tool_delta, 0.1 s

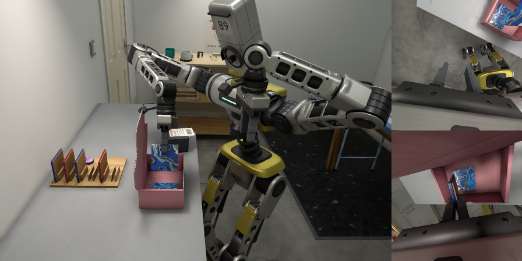R -90 527 905, 0 93 -36, -2 36 93, 7. L 154 358 715, 0 100 0, -21 0 98, 40. Base. Camera 698, 2 45 89, 100 -4 0

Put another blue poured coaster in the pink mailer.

R502508537525499499493 L500500500500500500500 B500500500
